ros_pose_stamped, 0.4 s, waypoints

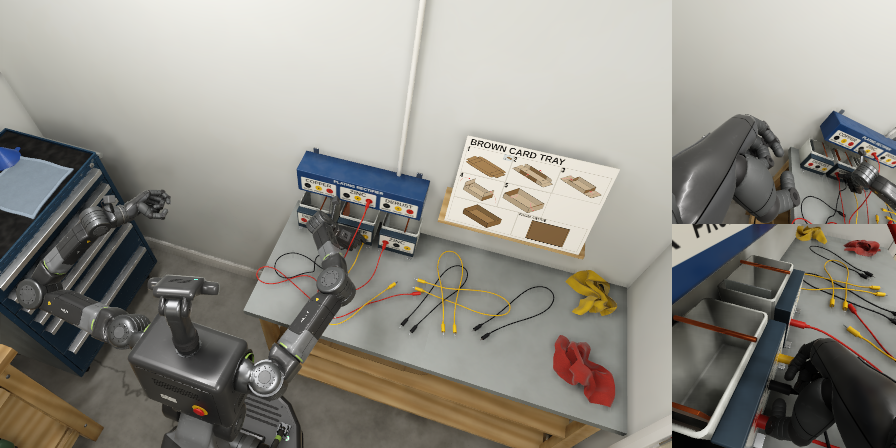R 715 -252 49, 46 6 -88, -6 -99 -10, 15, tips 18 25 106, 18 65 106, 6 43 73, -10 41 64, -22 40 57. L 424 266 370, 30 -85 -42, -94 -34 1, 10, tips 18 -29 106, 18 -65 108, 6 -43 74, -10 -40 66, -21 -39 60. Base. Camera -315 -560 1602, 56 20 -81, 33 -94 -1
right_pose: {position: {x: 0.7148, y: -0.2522, z: 0.0489}, orientation: {x: -0.970, y: 0.040, z: -0.237, w: 0.042}}
right_gripper: {position: 0.0147}
right_thumb: {thumb_x: 0.0183, thumb_y: 0.0246, thumb_z: 0.1064}
right_index: {index_x: 0.0177, index_y: 0.0652, index_z: 0.1062}
right_middle: {middle_x: 0.0062, middle_y: 0.0434, middle_z: 0.0734}
right_ring: {ring_x: -0.0101, ring_y: 0.0411, ring_z: 0.0637}
right_little: {little_x: -0.0221, little_y: 0.0399, little_z: 0.0573}
left_pose: {position: {x: 0.4243, y: 0.2661, z: 0.3702}, orientation: {x: 0.691, y: -0.484, z: 0.438, w: 0.311}}
left_gripper: {position: 0.0099}
left_thumb: {thumb_x: 0.0178, thumb_y: -0.0290, thumb_z: 0.1064}
left_index: {index_x: 0.0175, index_y: -0.0648, index_z: 0.1077}
left_middle: {middle_x: 0.0064, middle_y: -0.0432, middle_z: 0.0740}
left_ring: {ring_x: -0.0098, ring_y: -0.0400, ring_z: 0.0664}
left_little: {little_x: -0.0213, little_y: -0.0395, little_z: 0.0598}
base: {forward: 0.0000, left: 0.0000, turn_left: 0.000}

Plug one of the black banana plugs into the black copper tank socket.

right_pose: {position: {x: 0.6673, y: -0.2509, z: 0.0849}, orientation: {x: -0.966, y: -0.024, z: -0.249, w: 0.059}}
right_gripper: {position: 0.0108}
right_thumb: {thumb_x: 0.0174, thumb_y: 0.0294, thumb_z: 0.1065}
right_index: {index_x: 0.0172, index_y: 0.0659, index_z: 0.1080}
right_middle: {middle_x: 0.0062, middle_y: 0.0435, middle_z: 0.0742}
right_ring: {ring_x: -0.0101, ring_y: 0.0410, ring_z: 0.0659}
right_little: {little_x: -0.0210, little_y: 0.0397, little_z: 0.0588}
left_pose: {position: {x: 0.4238, y: 0.2652, z: 0.3708}, orientation: {x: 0.690, y: -0.485, z: 0.438, w: 0.310}}
left_gripper: {position: 0.0100}
left_index: {index_x: 0.0176, index_y: -0.0649, index_z: 0.1076}
left_middle: {middle_x: 0.0063, middle_y: -0.0434, middle_z: 0.0748}
left_ring: {ring_x: -0.0098, ring_y: -0.0404, ring_z: 0.0663}
left_little: {little_x: -0.0211, little_y: -0.0395, little_z: 0.0602}
base: {forward: 0.0001, left: -0.0001, turn_left: -0.001}
